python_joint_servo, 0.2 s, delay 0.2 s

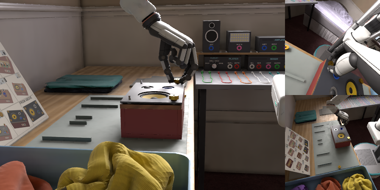R joints 9 31 98 -43 105 135, 485 -127 138, 0 -1 -100, -99 -11 0, 17, tips 21 47 176, 34 86 179, 9 85 177, -14 60 79, -31 60 72. Torso joints 515. Base. Camera 257 999 347, 29 -93 -23, -96 -29 -2
arm.servo_j([0.161, 0.546, 1.706, -0.744, 1.832, 2.361])
arm.gripper.move(0.017)
arm.move_thumb(0.021, 0.047, 0.176)
arm.move_index(0.034, 0.086, 0.179)
arm.move_middle(0.009, 0.085, 0.177)
arm.move_ring(-0.014, 0.060, 0.079)
arm.move_little(-0.031, 0.060, 0.072)
torso.move(0.515)
base.move(0.000, 0.000, 0.000)

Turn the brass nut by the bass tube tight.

arm.servo_j([0.360, 0.580, 1.652, -0.364, 1.842, 2.836])
arm.gripper.move(0.002)
arm.move_thumb(0.023, 0.055, 0.174)
arm.move_index(0.033, 0.080, 0.177)
arm.move_middle(0.009, 0.082, 0.176)
